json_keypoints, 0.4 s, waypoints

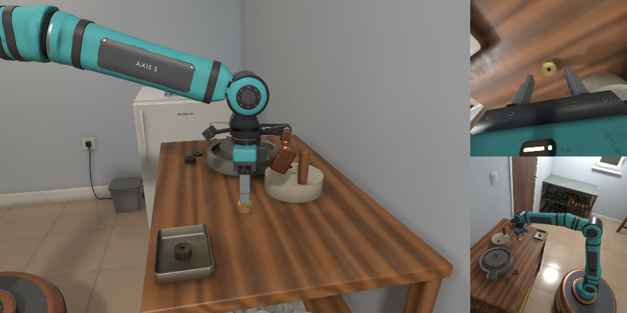R 780 -217 849, 0 0 -100, 43 90 0, 60. Camera 537 -803 1185, 32 87 -37, 94 -35 -1
{"arm": {"points": [780.1, -216.2, 969.2, 762.8, -252.6, 849.4, 796.8, -180.5, 849.1]}}

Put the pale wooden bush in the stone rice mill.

{"arm": {"points": [779.2, -214.1, 936.8, 761.9, -250.5, 817.0, 795.9, -178.4, 816.7]}}
